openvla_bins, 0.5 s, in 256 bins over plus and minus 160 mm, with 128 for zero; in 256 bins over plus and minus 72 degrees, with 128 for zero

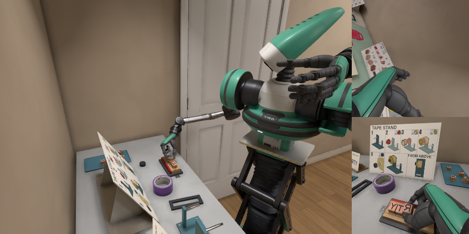R -30 228 1185, 23 95 -22, -93 14 -34, 10, tips 16 29 124, 16 63 125, 7 45 63, -10 43 56, -22 42 51. L 246 -98 460, -98 1 22, 18 -54 83, 96, tips 15 12 123, 21 -106 124, 4 -106 125, -13 -107 122, -28 -104 102. Base. Camera 718, -1 -93 -38

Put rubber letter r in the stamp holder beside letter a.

128 137 132 128 128 128 0 128 128 128 128 128 128 128 128 128 128 128 128 128 128 128 128 128 128 128 128 128 255 128 128 128 128 128 128 128 128 128 128 128 128 128 128 128 128 128 128
